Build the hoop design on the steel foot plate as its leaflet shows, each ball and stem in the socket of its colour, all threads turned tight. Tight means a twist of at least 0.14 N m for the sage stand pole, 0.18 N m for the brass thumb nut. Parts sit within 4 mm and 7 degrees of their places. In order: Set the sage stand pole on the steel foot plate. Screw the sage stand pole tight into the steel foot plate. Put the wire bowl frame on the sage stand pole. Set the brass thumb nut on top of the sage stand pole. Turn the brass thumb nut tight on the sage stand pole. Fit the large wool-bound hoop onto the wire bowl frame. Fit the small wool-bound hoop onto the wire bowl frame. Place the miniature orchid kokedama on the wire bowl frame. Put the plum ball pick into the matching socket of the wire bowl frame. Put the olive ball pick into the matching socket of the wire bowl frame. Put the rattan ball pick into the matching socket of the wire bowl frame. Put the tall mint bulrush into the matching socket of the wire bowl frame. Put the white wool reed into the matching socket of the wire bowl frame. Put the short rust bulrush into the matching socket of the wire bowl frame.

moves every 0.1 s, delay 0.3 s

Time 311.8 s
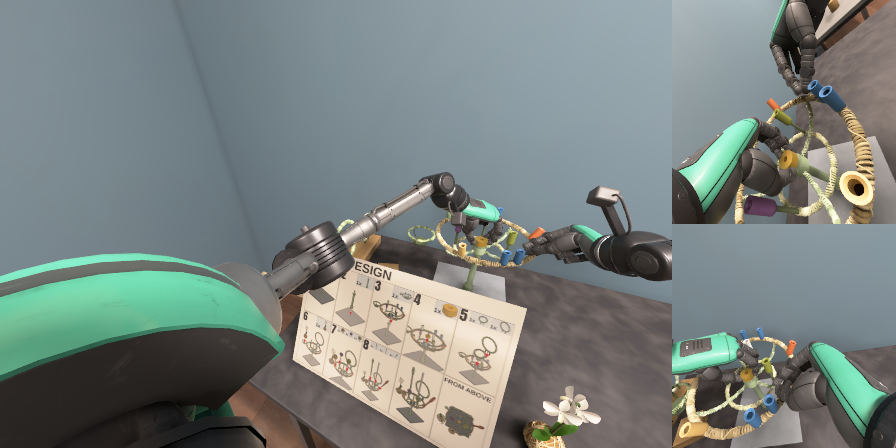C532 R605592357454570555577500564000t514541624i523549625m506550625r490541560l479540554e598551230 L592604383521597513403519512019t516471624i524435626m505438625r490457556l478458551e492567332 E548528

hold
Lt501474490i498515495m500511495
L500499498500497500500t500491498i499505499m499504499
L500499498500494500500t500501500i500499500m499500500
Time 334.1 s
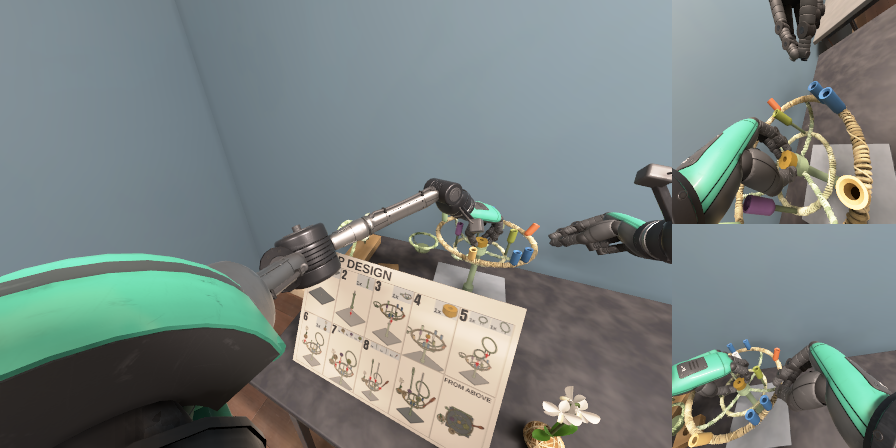C531 R613583352454570555577500564000t514541624i523549625m506550625r490541560l479540554e602548225 L592604383518597518403520488020t517470624i523434625m504436625r490457556l478458551e487568333 E548528

L502499499501505499500
hold
hold
L501499499500501500500t497461481
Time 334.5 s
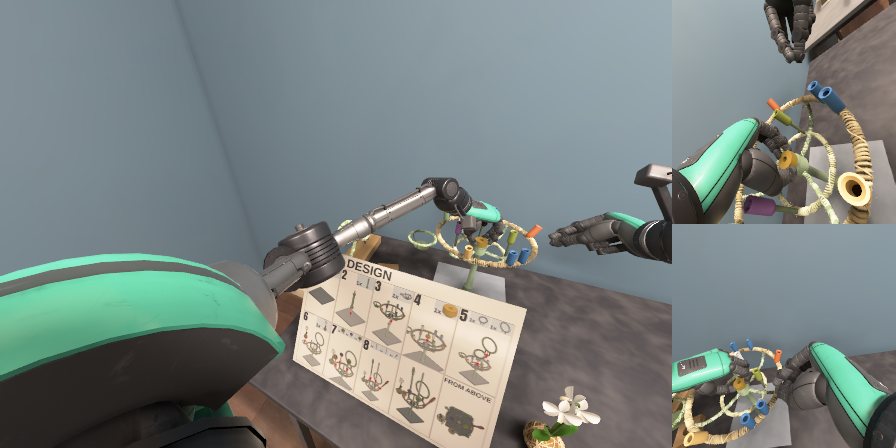C532 R613583352454570555577500564000t514541624i523549625m506550625r490541560l479540554e602548225 L592604383519597516402520497020t517470624i523434625m504436625r490457556l478458551e488567333 E548528

L501499499500502500500
L502499499500503499500
L502499499500503499500
Lt496461480
hold
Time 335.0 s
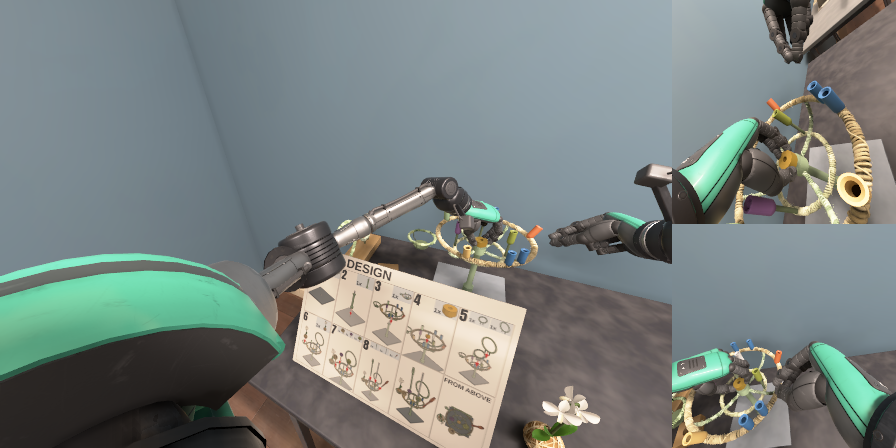C532 R613583352454570555577500564000t514541624i523549625m506550625r490541560l479540554e602548225 L592604383519597516402519499020t517470624i523434625m504436625r490457556l478458551e488567333 E548528

hold
L501499499
L500500500500500500500
Lt496462481
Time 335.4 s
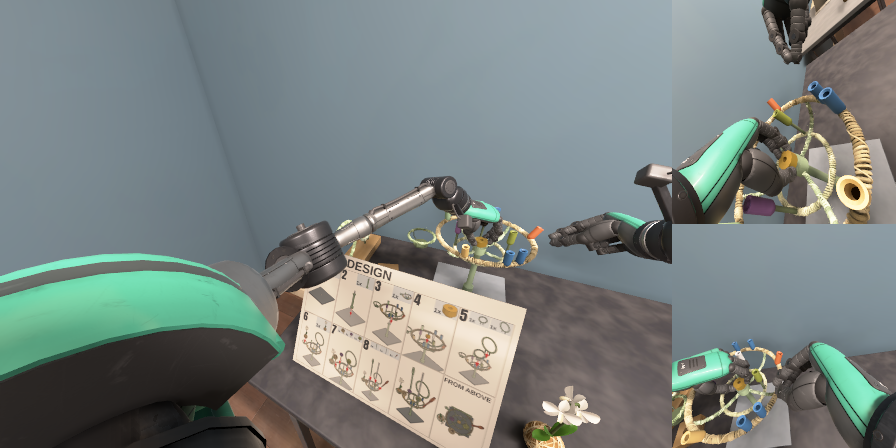C531 R613583352454570555577500564000t514541624i523549625m506550625r490541560l479540554e602548225 L592604383520597515402520501020t516470624i523434625m504436625r490457556l478458551e489567333 E548528

hold
hold
L500500500500500500500
hold
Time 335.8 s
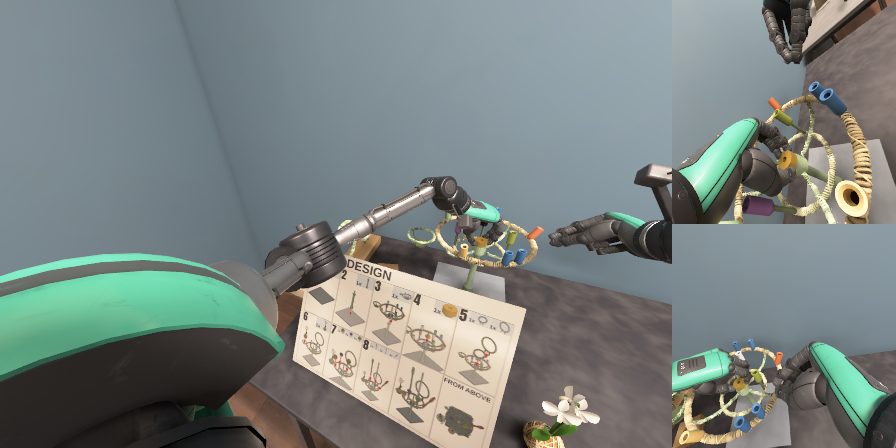C531 R613583352454569555577500564000t514541624i523549625m506550625r490541560l479540554e602548225 L592604383519597515402519500020t515470624i523434625m504436625r490457556l478458551e489567333 E548528

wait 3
Lt496478492i499513496m501512495
Lt499498500i500501500m500501500
Lt500501500i500499500m500499500
Lt500501500i499498500m500499500
Lt499501499i499498499m500498499
Lt499502500i500498500m500498500
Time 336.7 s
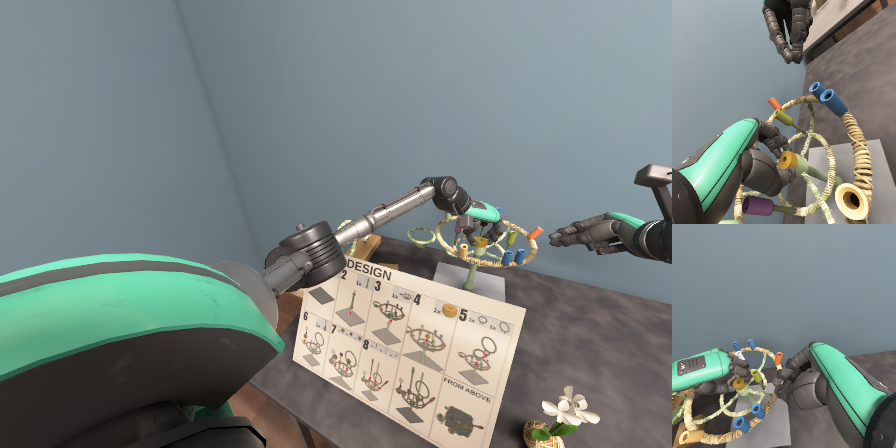C531 R613583352454569555577500564000t514541624i523549625m506550625r490541560l479540554e602548225 L592604383519597515402519499021t515471624i523434625m504436625r490457556l478458551e489567333 E548528

Lt499506500i500495500m501495500r500502502l500501501
Li501495500m502495500r500501504l501502505
Lt500503500i501498500m502497500r500503505l500501503
Li501501500r500501506l501502505
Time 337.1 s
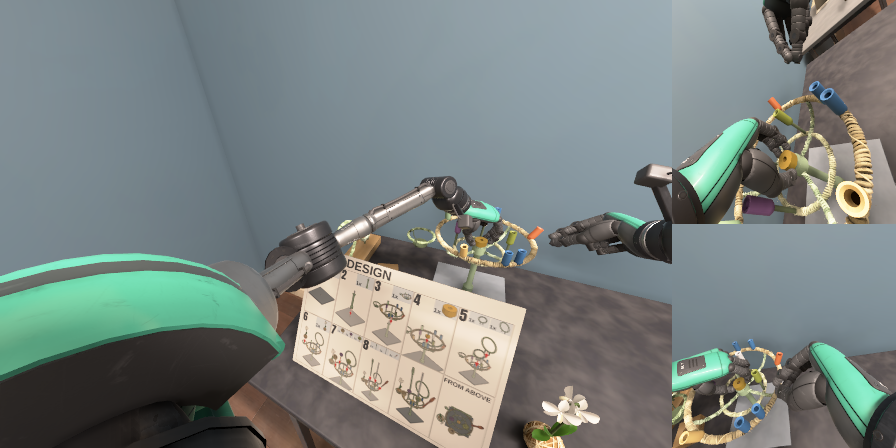C531 R612583352454570555577500564000t514541624i523549625m506550625r490541560l479540554e602548225 L592604383519597515402519500026t515473624i522431625m504433625r490457556l478458551e489567333 E548528

Li500503500l501501504
Li500502500r500499503
Lr500500502
R499500500t500501500i500501501m500501500l500500501 Lr500500502l500500501
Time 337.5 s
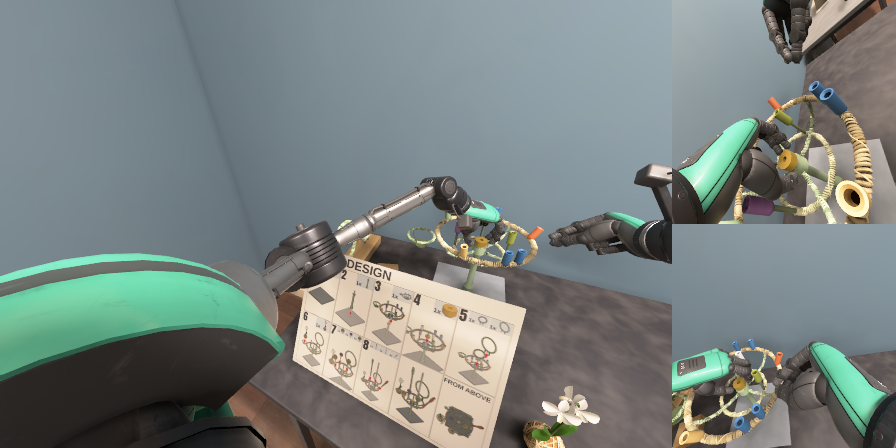C531 R612583352454570555577500564000t514541624i523549625m506550625r490541560l479540554e602548225 L592604383519597515402519500035t515478624i524427625m506429625r490460561l478460555e489567333 E548528

R496500499500502500500t499489502i502513503m501513502r499500502l500500502 Ll500500501
R493501499500503499500t499474502i503525502m501526502r500498503
R493501500500503499500t500469500i501532500m500528500r500498504l500500502
R492501500499503500500i500522498m500522498r500499503l500500502
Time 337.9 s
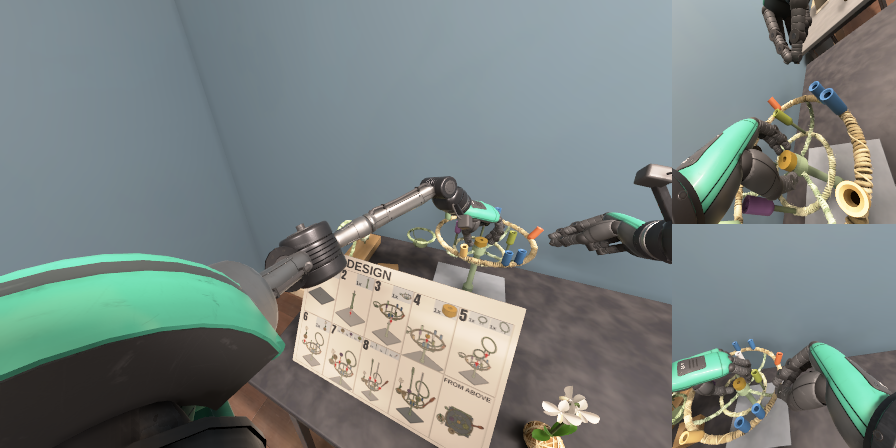C531 R612583352454569556577500564000t514541624i524551626m506550625r490541561l479540555e602548225 L592604383519597515402519500033t515478624i524429625m506429625r490460565l479461559e489567333 E548528

R492501500499503500500i498514497m500513498
R493501500499503499500r500501502l500500502
R492501500499503499500t501499500
R492501500499504500500
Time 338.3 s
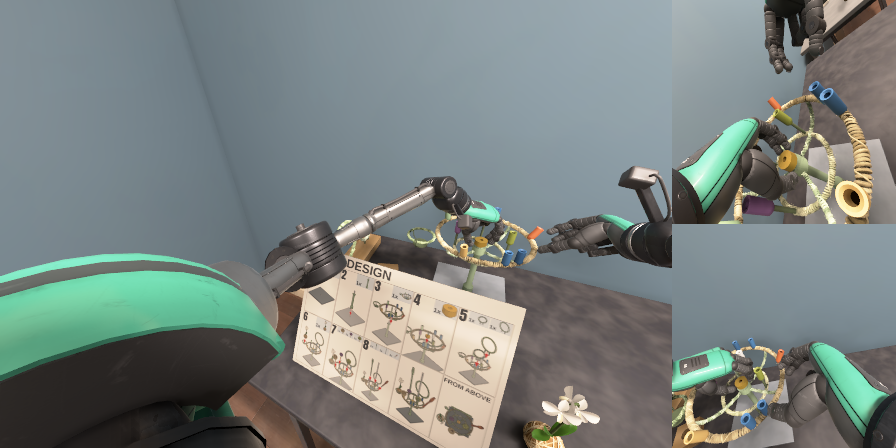C531 R609584352458570557580500560054t514511624i525581627m506580625r490540565l478540557e602546225 L592604383519597515402519500033t515478624i524429625m506429625r490460566l479461559e489567333 E548528

R492501499499504500500l501499501
R492501499499503500500
R492502499499503499500
R492502500500503499500
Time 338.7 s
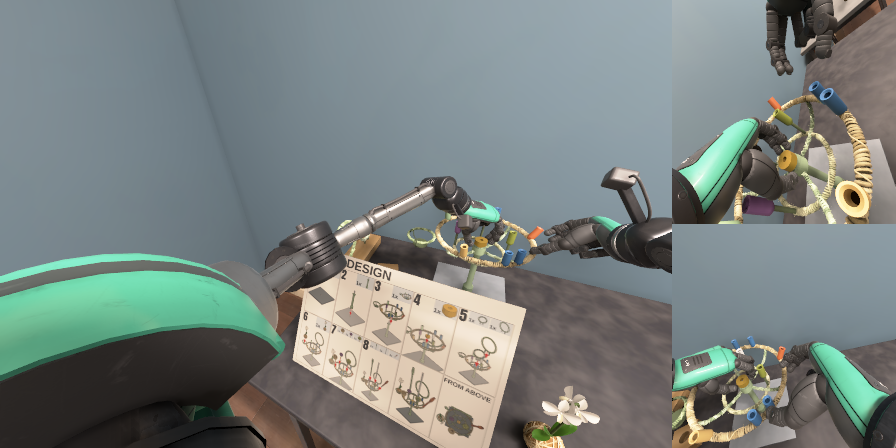C531 R606584352461571559583500555060t515509624i524585625m507585625r490540566l478540559e602545225 L592604383519597515402519500033t515478624i524429625m506429625r490460566l479461559e489567333 E548528

R493501500500503500500
R493501500499503500500
R492501500499503500500
R492501500500504499500
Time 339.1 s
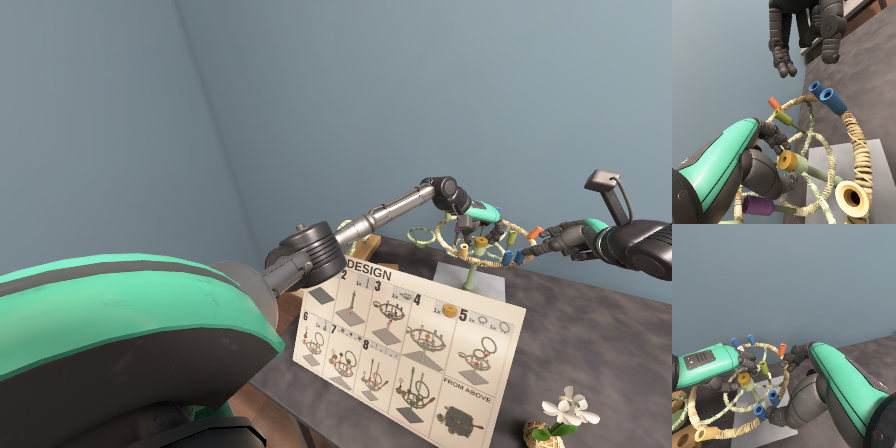C531 R603585352465572560586500551060t515509624i524585625m507585625r490540566l479539560e602545225 L592604383519597515402519500033t515478624i524429625m506429625r490460566l479461559e489567333 E548528

R493501500500504499500
R493501500499503500500
R493501500499503500500
R494501500
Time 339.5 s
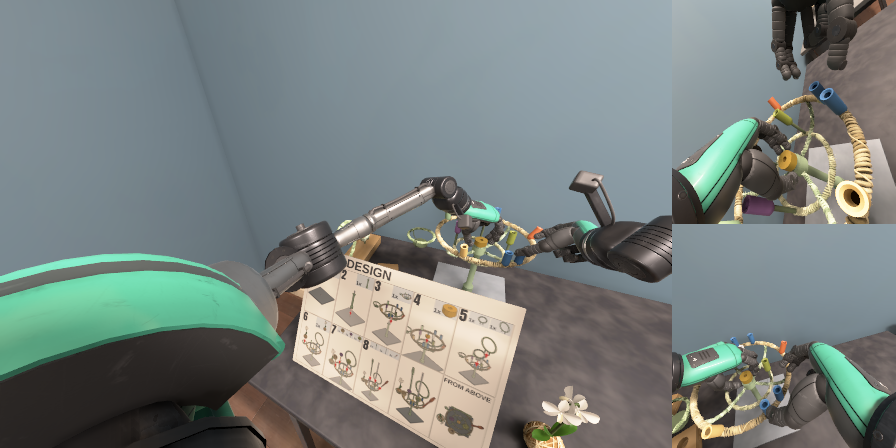C531 R600586352468572561588499547060t515509624i524585625m507585625r490540566l479539560e602545226 L592604383519597515402519500033t515478624i524429625m506429625r490460566l479461559e489567333 E548528

hold
R499500499
hold
hold
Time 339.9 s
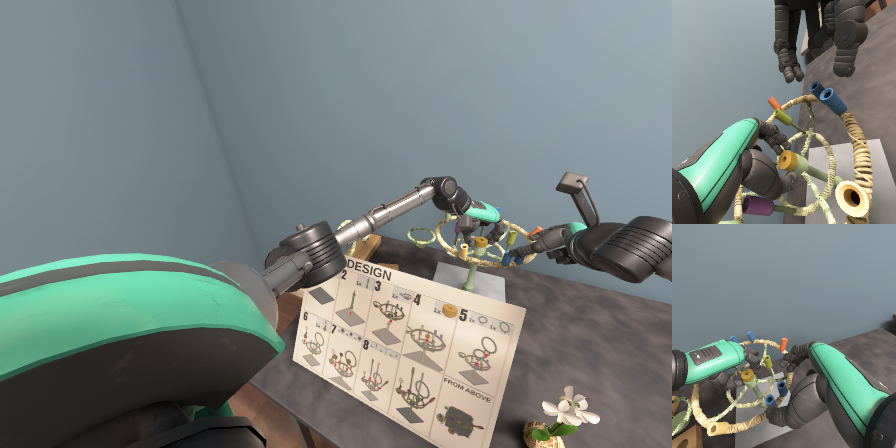C532 R598586352470573562590500544060t515509624i524585625m507585625r490540566l479539560e601545227 L592604383519597515402519500033t515478624i524429625m506429625r490460566l479461559e489567333 E548528

R499502503
R498505505
R497508506
R497508507500501500500
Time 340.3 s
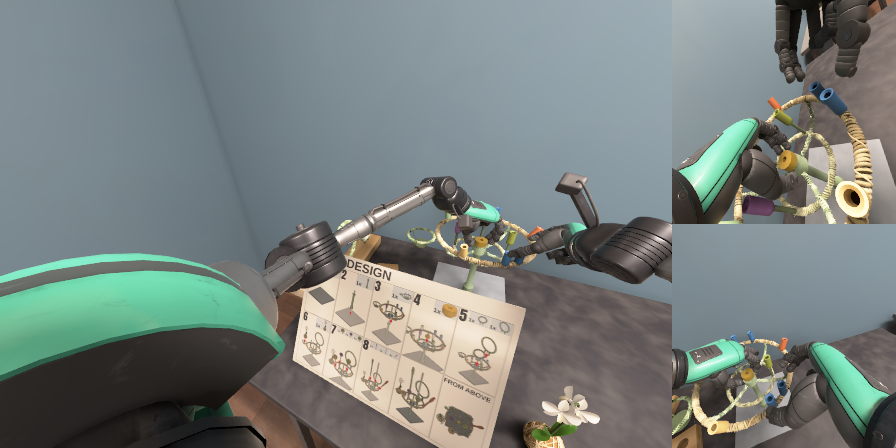C531 R598586352470573562590500544060t515509624i524585625m507585625r490540566l479539560e601545227 L592604383519597515402519500033t515478624i524429625m506429625r490460566l479461559e489567333 E548528

R497508507
R497507507
R497507506
R498505504
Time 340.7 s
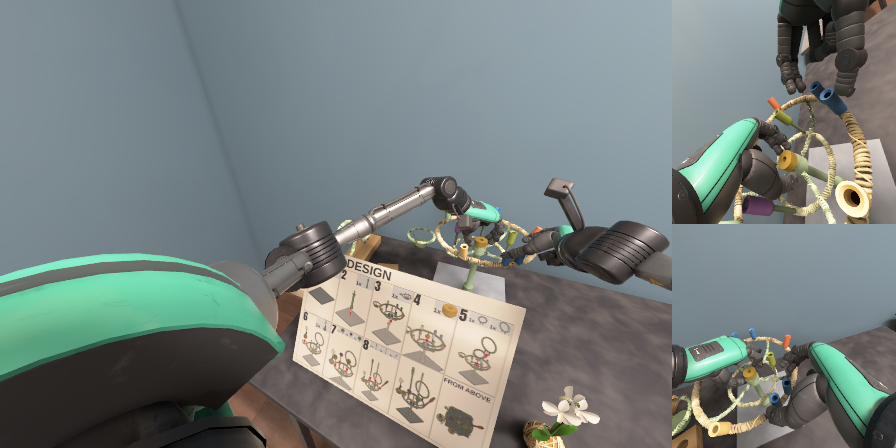C531 R596590355470573562590500543060t515509624i524585625m507585625r490540566l479539560e599547229 L592604383519597515402519500033t515478624i524429625m506429625r490460566l479461559e489567333 E548528

R499503502
hold
hold
hold
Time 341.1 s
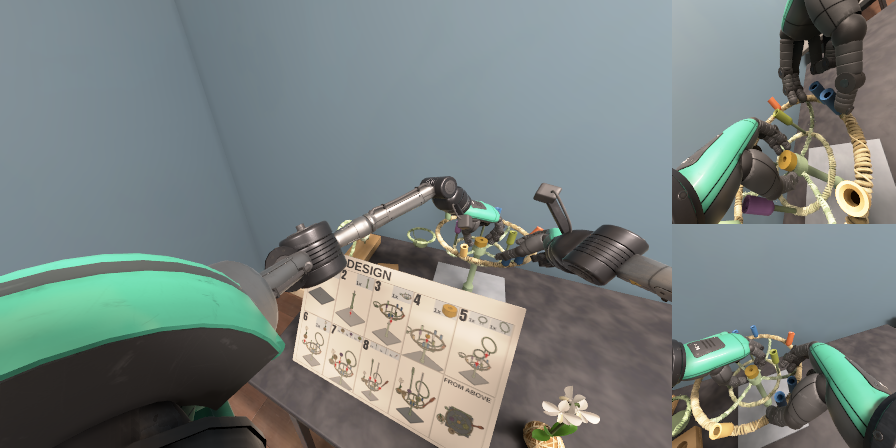C532 R596592357470573562590500543060t515509624i524585625m507585625r490540566l479539560e597549232 L592604383519597515402519500033t515478624i524429625m506429625r490460566l479461559e489567333 E548528

R500499500
R501499500
hold
R502499500
hold
R502500500
R502500499
R502500499
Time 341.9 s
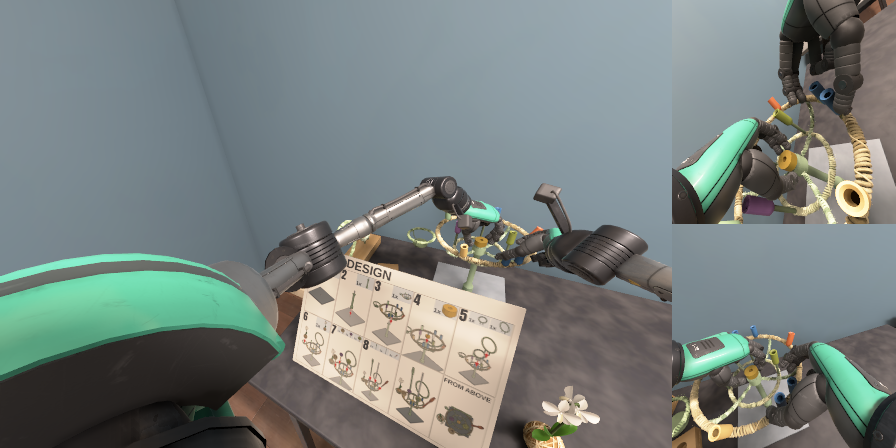C531 R596593357471573562590500543060t515509624i524585625m507585625r490540566l479539560e596549232 L592604383519597515402519500033t515478624i524429625m506429625r490460566l479461559e489567333 E548528

hold
R502499500
hold
hold
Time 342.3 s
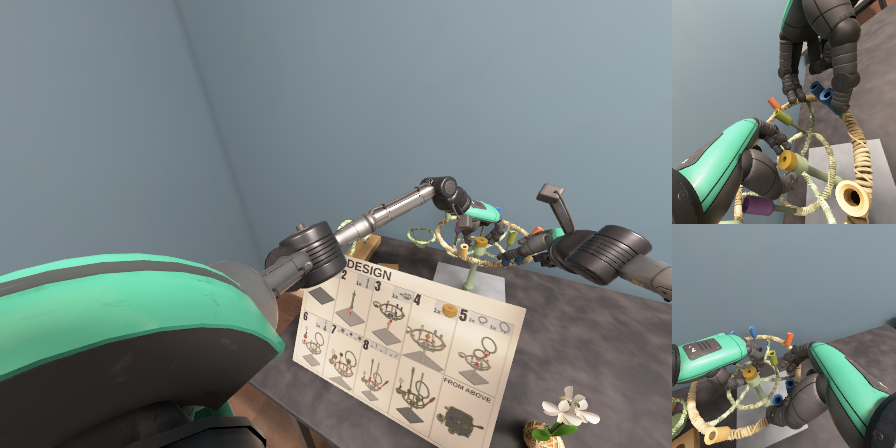C531 R597593357471573562590500543060t515509624i524585625m507585625r490540566l479539560e597549232 L592604383519597515402519500033t515478624i524429625m506429625r490460566l479461559e489567333 E548528

Rt499502500
hold
hold
hold
Rt499503500
R501500500
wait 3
R502500499
Rt500504500
R502500500
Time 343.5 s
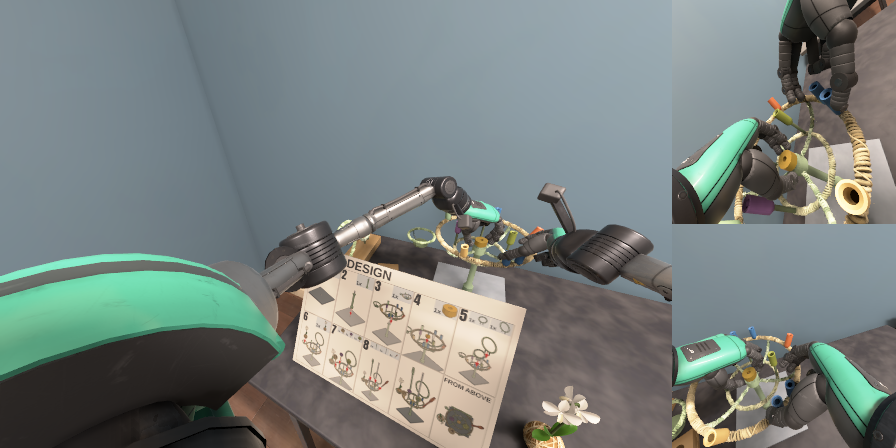C531 R598593357471573562590500543061t515508624i524585625m507585625r490540566l479539560e597549232 L592604383519597515402519500033t515478624i524429625m506429625r490460566l479461559e489567333 E548528

R502500500
hold
Rt499505500
Rt499505500
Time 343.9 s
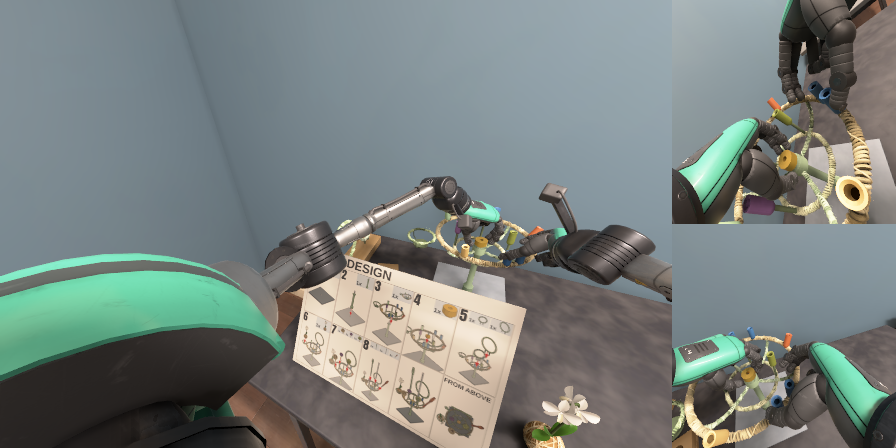C531 R598593357471573562590500543061t515508624i524585625m507585625r490540566l479539560e597549232 L592604383519597515402519500033t515478624i524429625m506429625r490460566l479461559e489567333 E548528

Rt499505500
R501498499t499505500
R501494496t499504500
R500489493t499504500
R499484489
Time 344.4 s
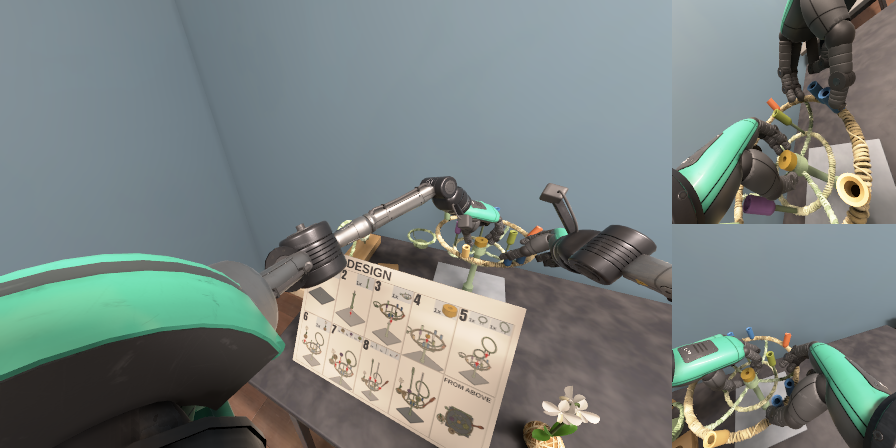C531 R598593357471573562590500543060t515509624i524585625m507585625r490540566l479539560e597549232 L592604383519597515402519500033t515478624i524429625m506429625r490460566l479461559e489567333 E548528

R499481487
R499480487t501499500
R499482488t501497500
R499485490499500500500
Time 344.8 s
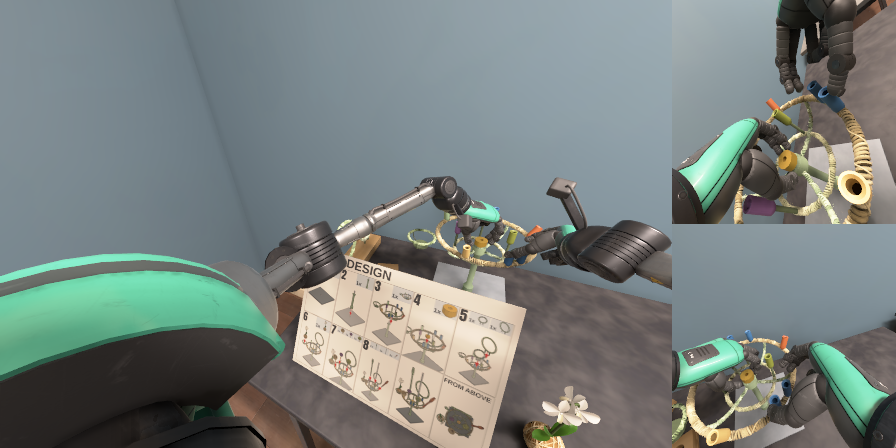C532 R599589354471573562590500543057t514512624i524585625m507585625r490540566l479539560e599547229 L592604383519597515402519500033t515478624i524429625m506429625r490460566l479461559e489567333 E548528

R499488492t500497500
R499493495
Rt500499500
hold
